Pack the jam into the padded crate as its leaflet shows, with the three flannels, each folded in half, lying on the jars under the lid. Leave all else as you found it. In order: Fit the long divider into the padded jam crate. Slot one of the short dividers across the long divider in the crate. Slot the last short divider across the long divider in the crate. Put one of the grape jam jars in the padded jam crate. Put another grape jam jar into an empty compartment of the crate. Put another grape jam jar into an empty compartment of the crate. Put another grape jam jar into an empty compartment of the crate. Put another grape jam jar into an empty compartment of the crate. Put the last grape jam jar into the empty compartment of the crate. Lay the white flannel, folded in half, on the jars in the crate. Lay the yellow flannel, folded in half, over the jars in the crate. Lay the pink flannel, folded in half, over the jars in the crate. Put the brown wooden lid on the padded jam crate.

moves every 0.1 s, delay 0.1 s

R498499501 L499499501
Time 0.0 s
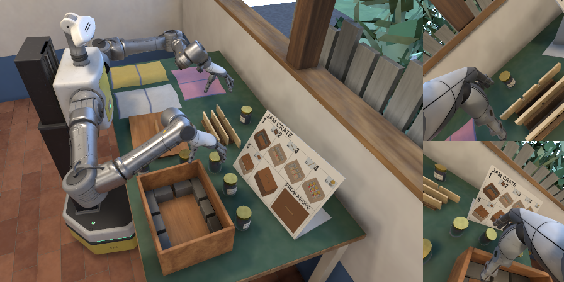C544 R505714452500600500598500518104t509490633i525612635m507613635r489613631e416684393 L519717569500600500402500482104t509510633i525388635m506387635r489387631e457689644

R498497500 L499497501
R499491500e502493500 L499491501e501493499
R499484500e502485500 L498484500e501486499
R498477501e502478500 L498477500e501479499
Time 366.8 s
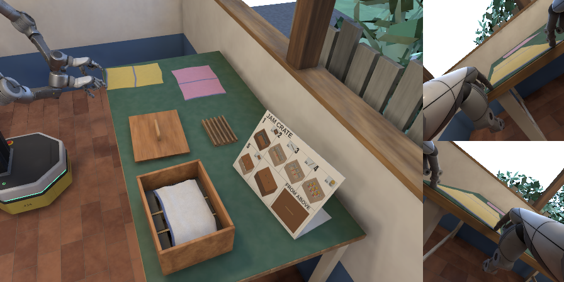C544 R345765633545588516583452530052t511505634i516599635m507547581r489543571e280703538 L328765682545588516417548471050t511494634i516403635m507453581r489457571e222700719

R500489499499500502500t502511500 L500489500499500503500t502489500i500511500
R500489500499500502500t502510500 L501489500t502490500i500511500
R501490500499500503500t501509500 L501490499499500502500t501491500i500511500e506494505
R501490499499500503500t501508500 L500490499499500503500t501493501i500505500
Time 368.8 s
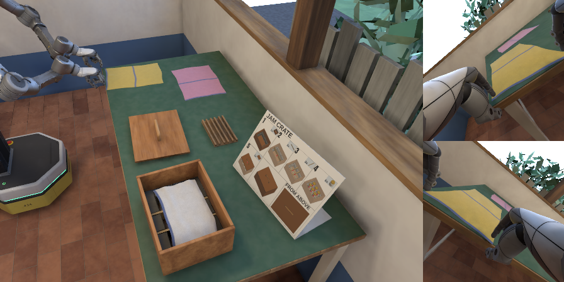C544 R349754634525596510591473533017t515528634i517574636m507547580r489543571e290696536 L332754683525596509409527468018t515473634i516425636m507453580r489457571e230693725

R502497501498500503500 L503497501499500503500
R502497501499500503500 L503498501499500503500
R503498501499500503500 L503498502499500503500
R502498501499500503500 L504497501499500503500
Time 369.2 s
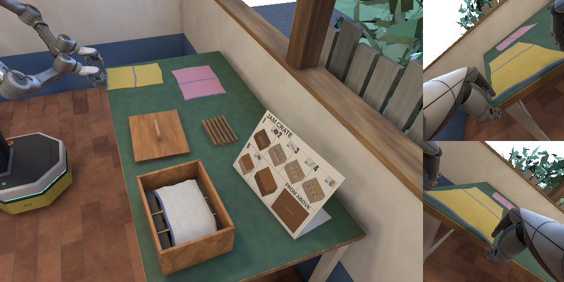C544 R350753634521598508592478533018t515527634i516575636m507547580r489543571e292694538 L334753683521597508408522467018t515473634i516425636m507453580r489457571e232691726

R502497501499500502500 L504497501499500503500
R503497500499500502500 L503497501499500503500
R503497501499500503500 L502497502499500503500
R502497501499500503500 L503497502499500503500
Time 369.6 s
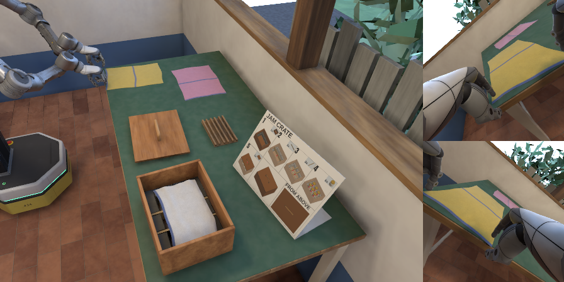C544 R351753635517598507592482534018t515527634i516575636m507547580r489543571e294693539 L336752684516598506407518467018t515473634i516425636m507453580r489457571e234689726

R502497501499500503500 L504498501499500503500
R502498501498500503500 L503498501499500503500e509493501
R502498501498500503500 L503498501499500503500
R502498501499500503500 L504498502499500503500
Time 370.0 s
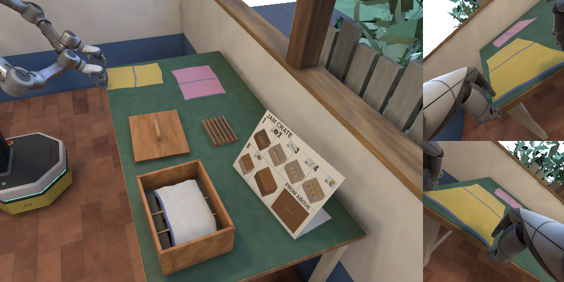C544 R352752635512599505593487534018t515527634i516575636m507547580r489543571e297691540 L337752684512599505407513467018t515473634i516425636m507453581r489457571e237687726

R503499501499501503500 L504498502499500503500
R503500501499501503500 L504500502499500503500
R503500501499500503500 L504500502498500503500
R503501501499499503500 L505500502
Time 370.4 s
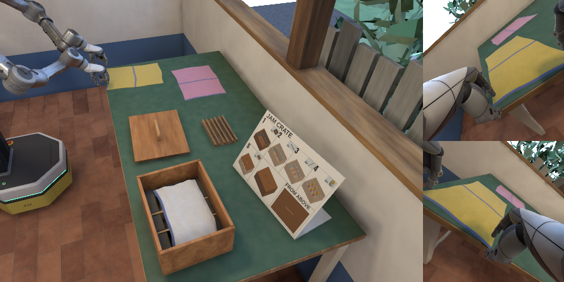C544 R354752636508600503594492533018t515527634i516575636m507547580r489543571e299690542 L339752685507600503406508467018t515473634i516425636m507453581r489457571e240685726

R503501502499500503500 L505501502499500502500
R502501502499500503500e507494507 L504502502499500503500
R503501501499500503500 L504501502499500503500
R504501501499500502500 L505501502499500503500
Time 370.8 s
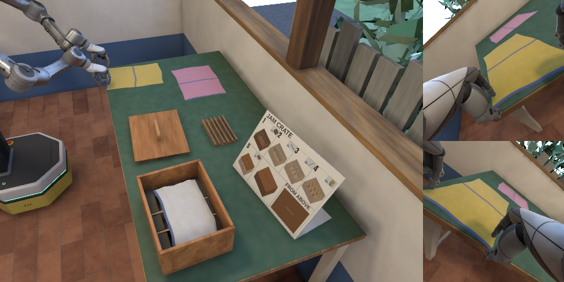C544 R355753636503600502594497534018t515527634i516575636m507547580r489543571e301688543 L341753686504600501406504466018t515473634i516425636m507453581r489457571e242684725

R503501501499500503500 L505501501499500503500
R503501501499500503500 L505501501499500503500
R503501501499500503500 L504501502499500503500
L502500501
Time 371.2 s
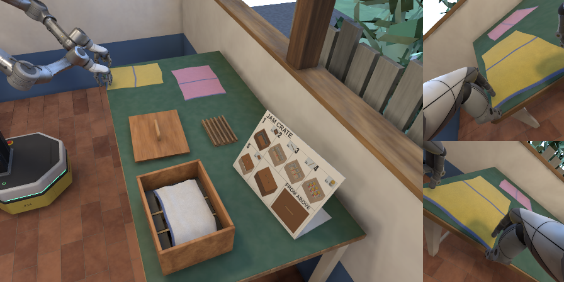C544 R357754637499600500594501534018t515527634i516575636m507547580r489543571e303686545 L343754687499600499406499466018t515473634i516425636m507453581r489457571e245682724

hold
L499499500
hold
R499500500
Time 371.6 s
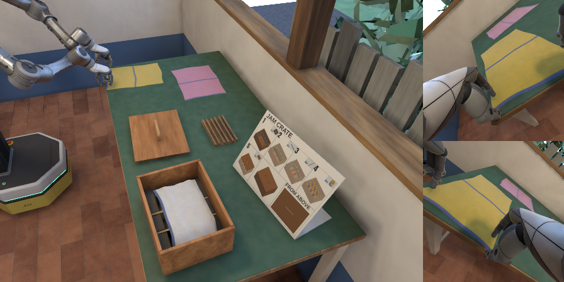C544 R357754637497600500594503534018t515527634i516575636m507547580r489543571e303686546 L344754687497600499406497466018t515473634i516425636m507453581r489457571e246682723

R499503500 L499503500
R499506500 L499506500
R499507500 L499507500
R499507500 L499507499
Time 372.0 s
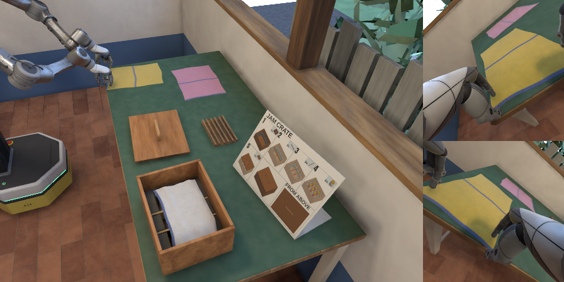C544 R357756637497600500594503534018t515527634i516575636m507547580r489543571e303687546 L344756687497600499406497466018t515473634i516425636m507453581r489457571e246683723

L499504499
hold
hold
hold
R499500500 L499500500
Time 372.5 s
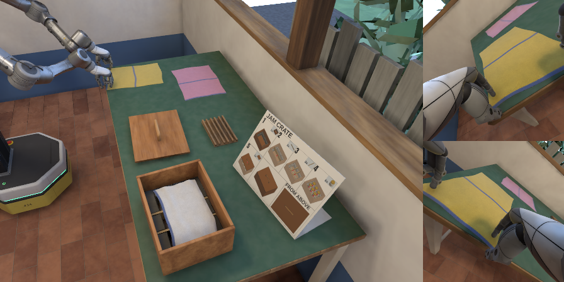C544 R357758637497600500594503534018t515527634i516575636m507547580r489543571e302687547 L344758687497600499406497466018t515473634i516425636m507453581r489457571e246683722

hold
R499501500 L499500500
hold
R499501499 L499500500
hold
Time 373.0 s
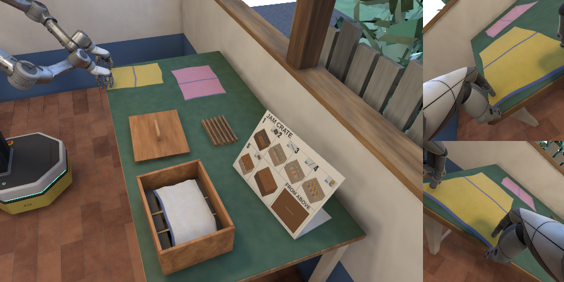C544 R357758637497600500594502534018t515527634i516575635m507547580r489543571e302688547 L344758687497600499406497466018t515473634i516425636m507453581r489457571e246684722

L499500500
hold
R499501500499500500500
hold
Ri500501500
R497501499 L497500499
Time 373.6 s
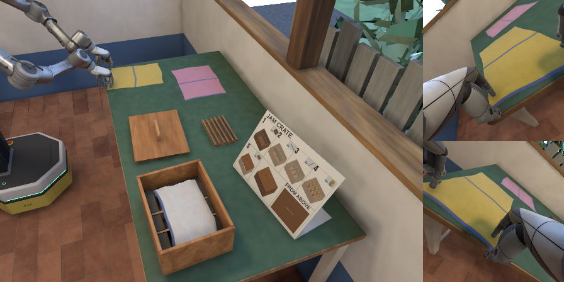C544 R357758637498600499594502534018t515527634i516574635m507547580r489543571e302688548 L344758687497600499406497466018t515473634i516425636m507453581r489457571e246684722

R495501498 L494500498
R494501497 L491500497
R493501497 L489501496i500502499
R493502497 L489500496
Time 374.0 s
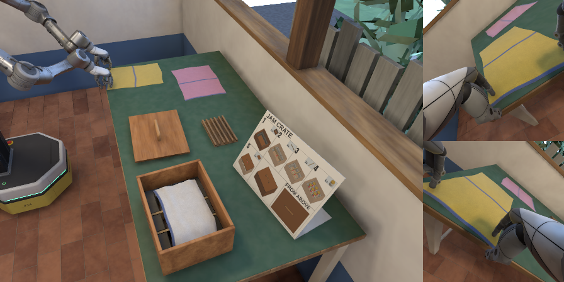C544 R356758636498600499594502534020t515526634i516578636m507547580r489543571e301688547 L342758686498600499406498466020t515473634i516422636m507453581r489457571e245684722

R493501497i500496500 L490500496i501505499
R492501497i500494500 L490500496i501504499
R492502497 L490500496
R493502497i501492499 L490500496
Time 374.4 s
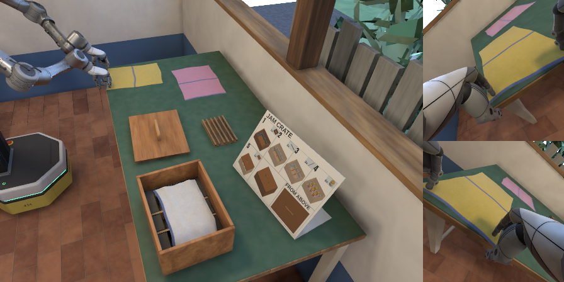C544 R354758636498600499594502534021t515526634i515580636m507547580r489543571e300689545 L338758685498600499406497466019t515474634i517424635m507453581r489457571e242686723

R493502497i501490499 L491500496500500501500i500504500
R492501497499500502500i501490498 L491500496
R492501496i501491498 L490500496
R494501497i501493498 L491500497
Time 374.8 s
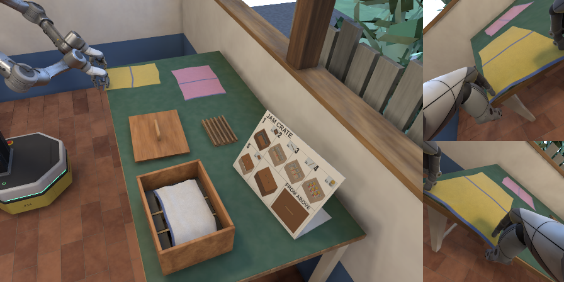C544 R351758635497600499594503534018t515526634i516574635m507547580r489543571e300689544 L335758684497600499406497466019t515474634i516424635m507453580r489457571e240687724

hold
Li500504500
Ri500498500 Li500504500
Ri500499500
Ri500500501 L499497501
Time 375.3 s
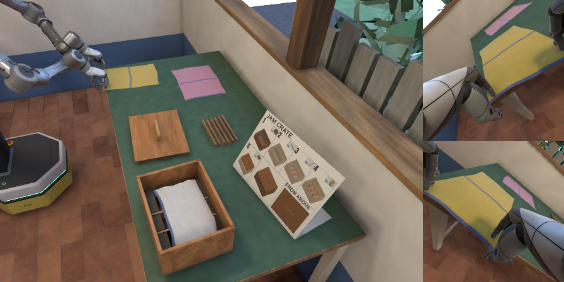C544 R351758634497600499594503534017t515526634i517571634m507547580r489543571e299689544 L333758683497600499406497466019t515474634i516425636m507453580r489457571e239687725

Ri500501501 L499493503i500504499
L502491506499499500500i500502499
Ri500502501 L506494507i500498500
Ri500503500 L508497508
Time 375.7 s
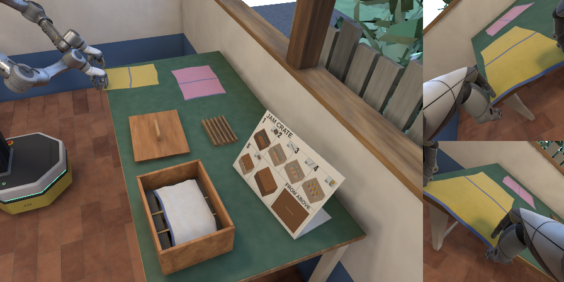C544 R350758634497600499594503534017t515526634i517572635m507547580r489543571e299689544 L334756685497600498406496466017t515474634i516428635m507453580r489457571e239686726

L508499507i500497500
Ri500504500 L506499506i500498500
Ri500504501
Ri500505501
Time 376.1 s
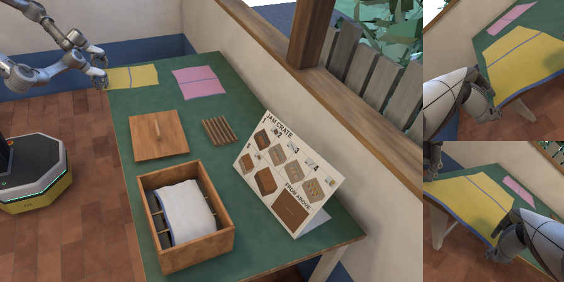C544 R351758634497600499594504534017t515526634i517572635m507547580r489543571e299689544 L337756687497600498406496466018t515474634i517425635m507453581r489457571e240685726

hold
Ri499506501
Ri499506501 L499502500
Ri499507501 L499505500
L499507499
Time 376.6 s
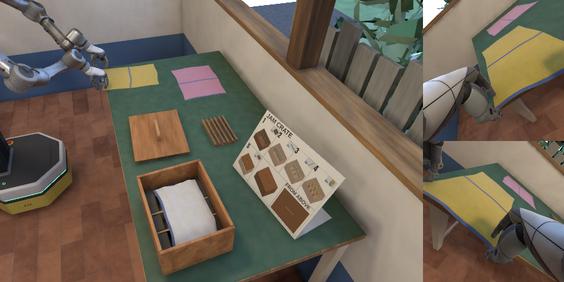C544 R350758634497600499594504534017t515526634i517573635m507547580r489543571e299689544 L337756687497600498406496466018t515474634i517425635m507453581r489457571e240685726

L499507499
Ri499508501 L498505499
hold
hold
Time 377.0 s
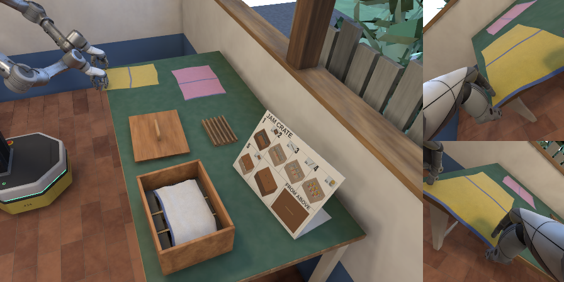C544 R350758634497600499594504534018t515526634i516574635m507547580r489543571e299689544 L337758687497600498406497465019t515474634i517425635m507453581r489457571e240686724

Ri499507501 L499503500
hold
Li499500501
L497502499
Ri499508502 L494502498
L492503498
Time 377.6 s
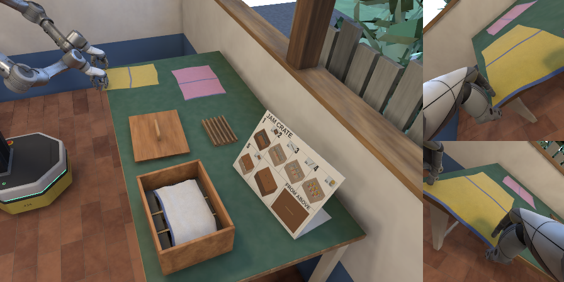C544 R350758634497600499594504534018t515526634i516575635m507547580r489543571e299689544 L337758687498600498406497466018t515473634i516425636m507453580r489457571e240686724

L491503498
L490503498
L490504497i501507499
Ri499509500 L491504497i501509498e499499502
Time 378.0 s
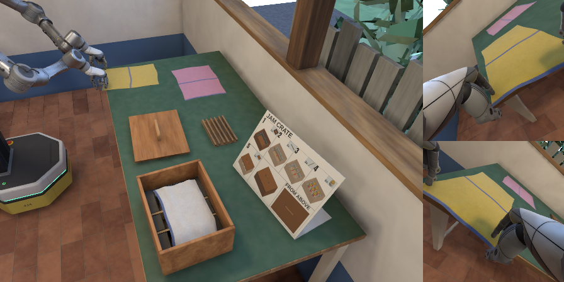C544 R350758634497600499594503534018t515526634i516574636m507547580r489543571e299689544 L334758686498600499406498466022t515473634i515419637m507453581r489457571e238687725

L492503498i502511498e500499502
L493503499i502513498
L495503499i502512498
Li501512498
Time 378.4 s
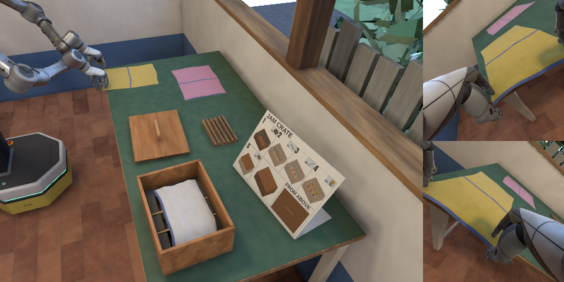C544 R350758635497600499594503534018t515526634i516575635m507547580r489543571e299689544 L332758686498600499406498465021t515474634i516420636m507453581r489457571e237687726

Li501511498
hold
Li501509499
hold
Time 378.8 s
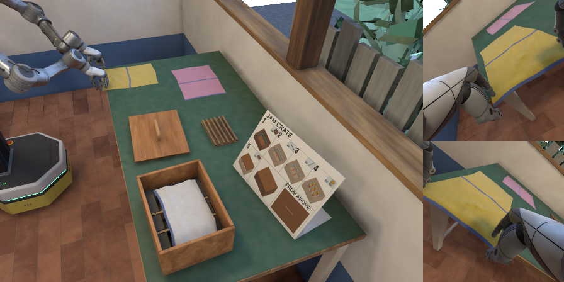C544 R350758635497600499594504534019t515526634i516576635m507547580r489543571e299689544 L332758686498600499406497465018t515474634i516426635m507453580r489457571e237687726

hold
R499499500500500499500 L498500498501500500500i501507499
R499497499501500497500 L499498497501500499500
R499497499502500497500i499504501 L499498497501500497500i501504499
R498497499502500497500i500496500 L499497498501500497500i500497500
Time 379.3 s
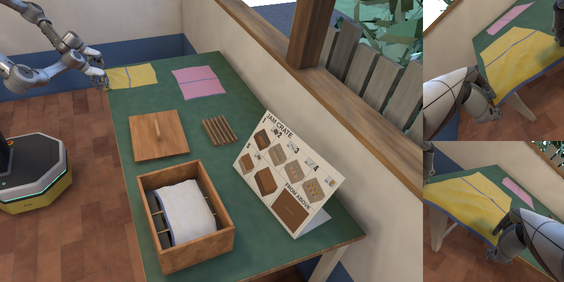C544 R350758634499600500594501534022t515526634i516582636m507547580r489543571e299690543 L332758685499600500406499465015t515473634i517432634m507453580r489457571e237688726

R498498500501500497500i501493499 L498498498501500497500i499493501
R498500500501500497500i501493499 L498500499501500497500i499493501
R499501500501500497500 L498501500501500497500
R499500499501500497500 L499500500501500497500
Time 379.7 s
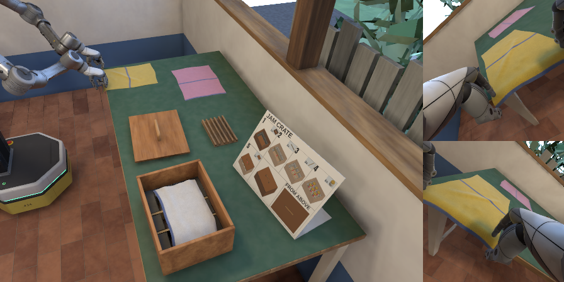C544 R350758634503600501594497534019t515526634i516576635m507547580r489543571e297691542 L332758684503600501406504465018t515473634i517426635m507453581r489457571e235689725

R498500499501500497500 L499500500501500497500
R498500499501500497500 L498500499501500497500
R499500500501500496500 L498500499501500497500
R499500500501500496500 L498500499502500496500
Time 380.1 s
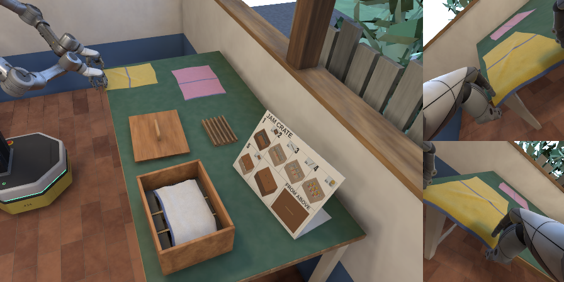C544 R350758634508600503594492534019t515526634i516576635m507547580r489543571e295692541 L332758684508600502407508465018t515473634i517425635m507453581r489457571e233690725

R498501500502500497500
R498501499502500497500 L499501500501500497500
R498500499501500497500 L499500500501500496500
R499500499501500497500 L498501499501500497500
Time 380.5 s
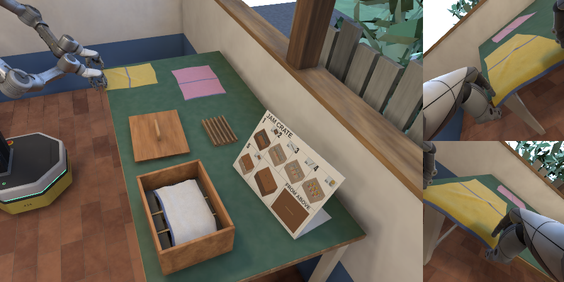C544 R350759634512599505593487534019t515526634i516576635m507547580r489543571e293694540 L332759685512599504407513466018t515473634i517425635m507453581r489457571e232692725

R499500500501500497500 L498500499501500497500
R498500500501500497500 L498500499501500497500
R498500499501500497500 L498500500501500497500
R498500499502500497500 L499500500501500497500
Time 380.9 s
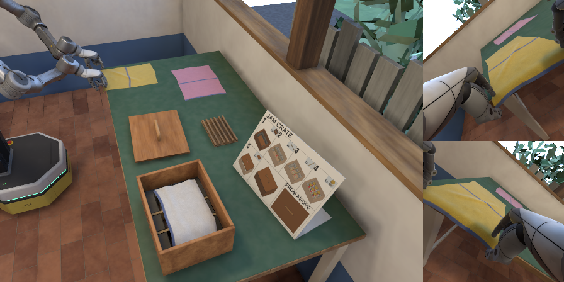C544 R350759634516598506593483534019t515526634i516576635m507547580r489543571e292695540 L332759684517598506408518466018t515473634i517425635m507453581r489457571e230693724

R499500499502500497500 L499500500501500496500
R499500500501500496500 L498501499501500496500
R498501500501500496500 L498501499502500497500
R498501500501500497500 L499500499502500497500
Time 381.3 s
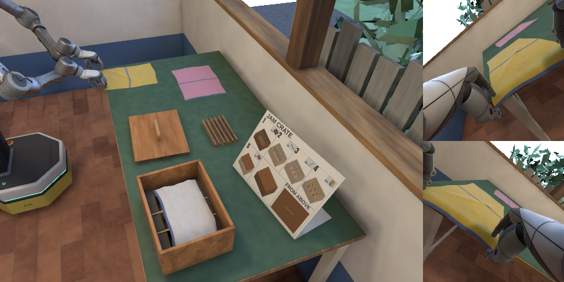C544 R350759634521597508592477533019t515526634i516576635m507547580r489543571e290697539 L332759684521597507409523466018t515473634i517425635m507453581r489457571e228695723

R498500499501500497500 L499500500501500497500
R499500499501500497500 L498500500501500497500
R498500500501500497500e499500500 L498500500501500497500e499500500
R498500500501500497500 L498500499501500497500
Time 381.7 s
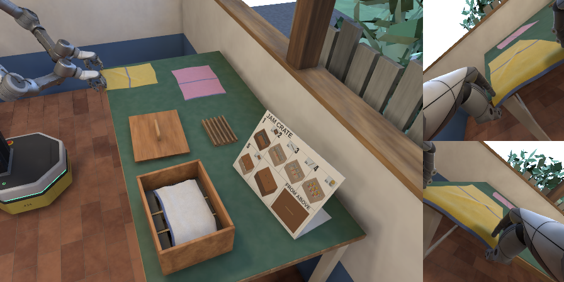C544 R350759634525596509591473533019t515526634i516576635m507547580r489543571e288698539 L331760684525596509410527467018t515473634i517425635m507453581r489457571e227696722

R499500499502500497500 L499500500501500497500
R499500499502500497500 L499501499501500497500
R499500500501500497500 L499500499501500496500
R499501500501500497500 L499500500501500496500
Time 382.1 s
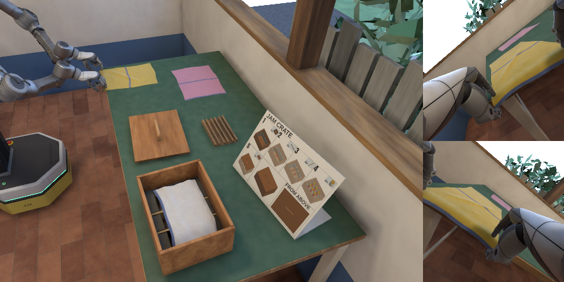C544 R349760634529595511589469532019t515526634i516576635m507547580r489543571e287699538 L332760684530595511411531467018t515473634i517425635m507453581r489457571e226696722

R499500500501500497500 L499500501501500497500
R499500500501500496500 L499501500501500497500
R499500500501500496500 L498500499501500497500
R499501499502500497500 L498500499501500497500
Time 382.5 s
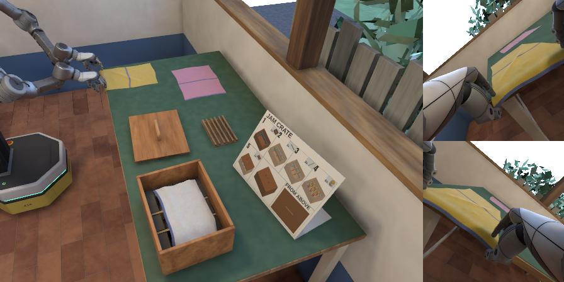C544 R350760634534593512588464532019t515526634i516576635m507547580r489543571e285700538 L332760684534593512413536467018t515473634i517425635m507453581r489457571e225698721

R499500499502500497500 L499500500502500497500
R499500499501500497500 L499501500502500497500
R499500499501500497500 L499500500501500497500
R499501500501500497500 L499500499501501497500
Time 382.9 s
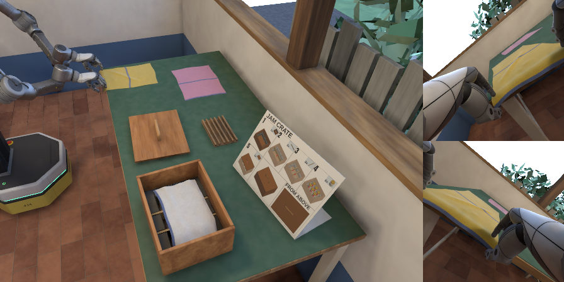C544 R350760634538591514586460531019t515526634i516576635m507547580r489543571e283701538 L331761684538591514414540468018t515473634i517425635m507453581r489457571e223699720

R498500500501500497500 L499500499501500497500
R498500500501500497500 L499501500501500497500
R499500500501500497500 L499500500501500496500
R499501500502500497500 L499500500501500496500
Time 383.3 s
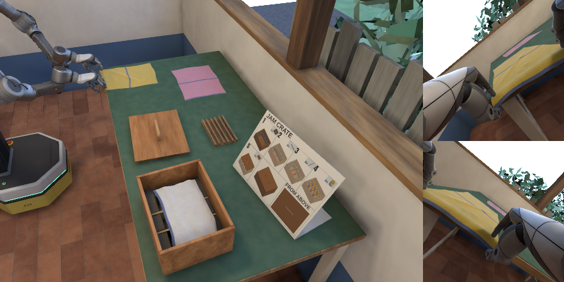C544 R350761634542590515584455531019t515526634i516576635m507547580r489543571e282702538 L332761684542590515416545469018t515473634i517425635m507453581r489457571e223700719

R499500500502500497500 L499500500501500497500
R499500499501500497500 L499500500501500497500
R499500499501500497500 L499500499501500497500
R499501500501500497500 L499500499501500497500
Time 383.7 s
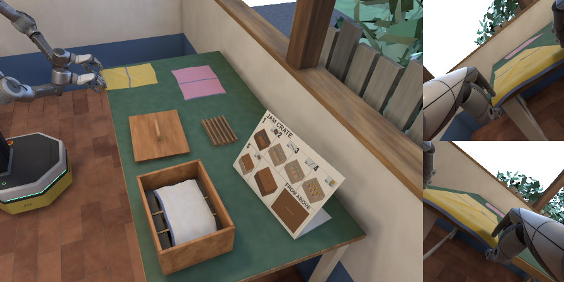C544 R350761634546587516582451530019t515526634i516576635m507547580r489543571e281703539 L332761684546587517418549470018t515473634i517425635m507453581r489457571e222700719

R499500500501500497500 L499500500501500497500
R499500500501500496500 L499501500501500497500
R499500499501500496500 L499501500501500497500
R499500499502500497500 L499500500501500497500
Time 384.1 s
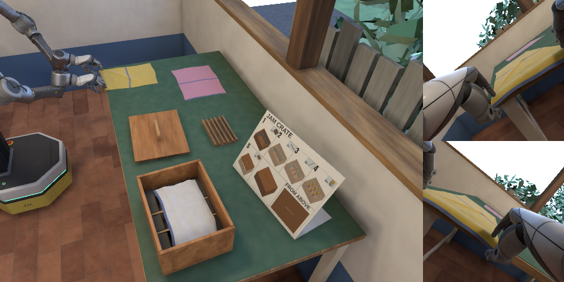C544 R350762634550585518580447529019t515526634i516576635m507547580r489543571e279703539 L332762684550585518420553471018t515473634i517425635m507453581r489457571e221701718

R499500500502500497500 L499500500502500497500
R499500500501500497500 L499500500502500497500
R500500500501500497500 L500500500501500496500
R500500500501500497500 L500500500501500496500
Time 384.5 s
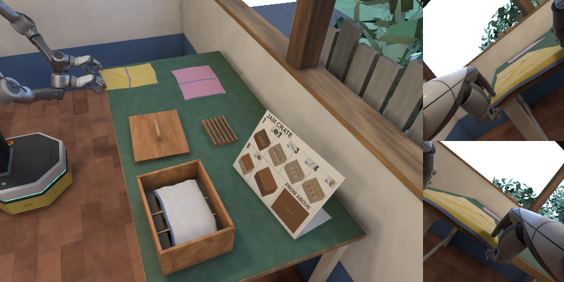C544 R350762634554582519577443528019t515526634i516576635m507547580r489543571e279704539 L332762685553582520423557472018t515473634i517425635m507453581r489457571e221702717

R500500500501500497500 L500500500501500497500
R500500500501500497500 L500500500501500497500
R500500501501500497500 L500500500501500497500e505498499
R501500501501500497500 L500500500501500497500
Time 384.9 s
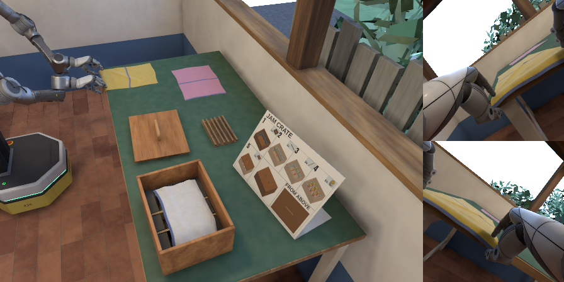C544 R350762634557579520575439527019t515526634i516576635m507547580r489543571e278704540 L332762685557579521426561473018t515473634i517425635m507453581r489457571e221702716

R501500500502500497500 L501500501501500497500
R500500500502500497500 L501500501501500497500
R500500500501500497500 L501500500501500497500
R501500500501500497500 L500500500501500497500
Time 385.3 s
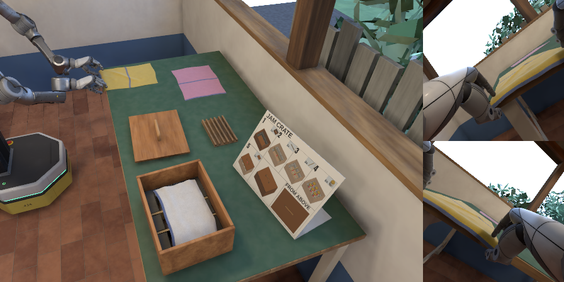C544 R351762635561576522572436525019t515526634i516576635m507547580r489543571e278704541 L333763685561576522428565473018t515473634i517425635m507453581r489457571e222702715

R501500500501500497500 L500500501501500497500
R501500500501500497500 L500500500502500497500
R500500500501500497500 L501500500501500497500
R500500500501500497500 L500500500501500497500
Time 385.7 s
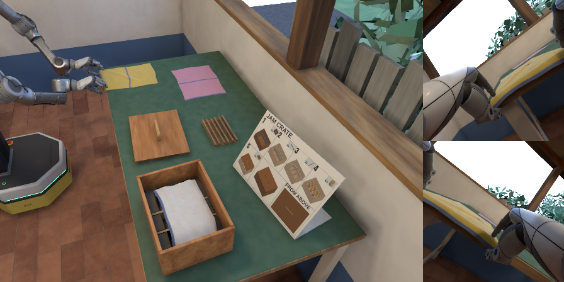C544 R352763635564573523569432525019t515526634i516576635m507547580r489543571e279704543 L334763685564573524431568475018t515473634i517425635m507453581r489457571e223702714

R500500501501500497500 L500500500501500497500
R500500501501500497500 L500500500501500497500
R500500500501500498500
hold
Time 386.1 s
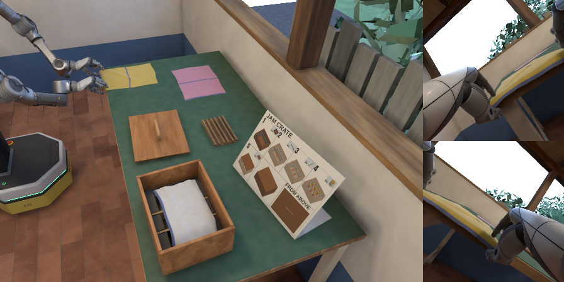C544 R352763635567570524566429524019t515526634i516576635m507547580r489543571e279705544 L334763685567570524434571476018t515473634i517425635m507453581r489457571e224703713

hold
hold
R498501499 L499501500
R498503499 L498503500
R498503499 L498503499
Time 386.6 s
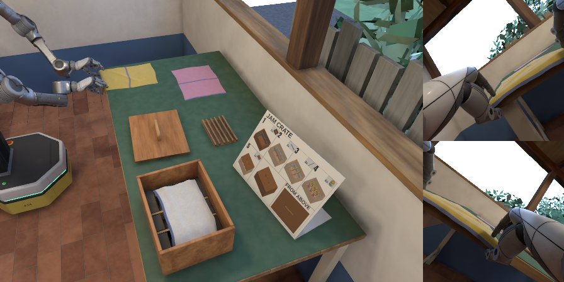C544 R352763635567570524566429523019t515526634i516576635m507547580r489543571e279705544 L334764685567570524434571476018t515473634i517425635m507453581r489457571e224703713

R499502499 L498503499
R499502499 L499502500
Ri500497500
R500501500 Li500504500
Ri500496500
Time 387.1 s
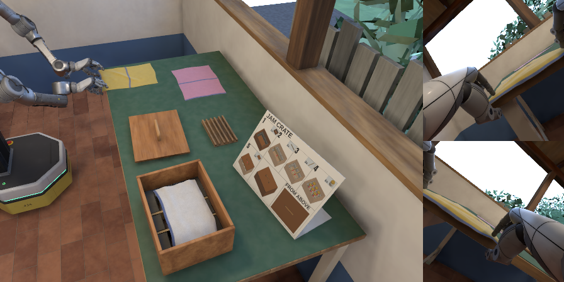C544 R352764635567570524566428523020t515526634i516578636m507547580r489543571e279705545 L334764685567570524435572476020t515473634i516422636m507453581r489457571e224703712

Rt500501500i500497500 Lt500498500i500501500
R501500500t501505500i500498499 L500500501t501496500i500500499
R501499500 L501499501i500500499
R502498500t501505500 L502498501t501497500i500501500
R501497500t501504500i500501500 L501497501t501497500i500498500
R500497500 L500497500
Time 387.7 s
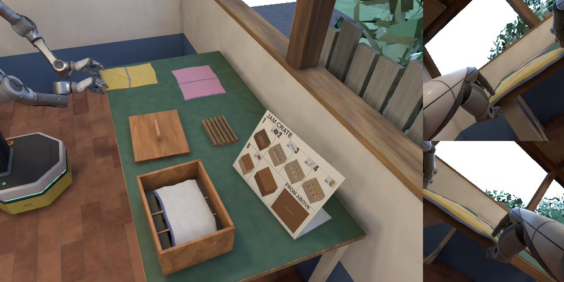C544 R352764635567570524566429523014t515531634i516576635m507547580r489543571e279705545 L334764685567570524434571476016t515470634i516422635m507453581r489457571e224703712

R499497500t501503500 L499496499t500498500i500498500
R499496500t501503500 L498496499t500498500
R499496499t501503500 L498497500t500498500i500499500
R498496499t501503500 L498497500t500498500i500499500
